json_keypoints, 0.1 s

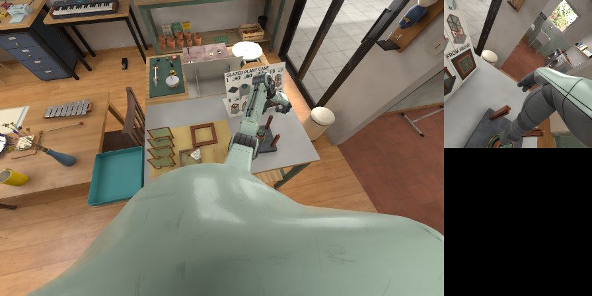R 629 -456 206, -4 -1 -100, -11 -99 2, 115, tips 20 -12 148, 31 125 149, 8 122 150, -13 48 79. Camera 92 -15 934, 45 -11 -89, -23 -97 0
{"arm": {"points": [634.7, -454.3, 325.8, 636.6, -388.6, 204.8, 622.2, -523.0, 207.1], "thumb": [19.8, -12.1, 147.7], "index": [30.5, 125.1, 149.1], "middle": [7.9, 122.0, 150.1], "ring": [-13.3, 48.5, 79.5]}}

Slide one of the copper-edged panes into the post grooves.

{"arm": {"points": [634.3, -452.2, 325.7, 635.4, -387.9, 204.7, 622.5, -519.6, 206.9], "thumb": [19.8, -7.1, 148.7], "index": [30.5, 121.1, 150.1], "middle": [7.9, 120.0, 150.1], "ring": [-13.3, 48.6, 79.1]}}
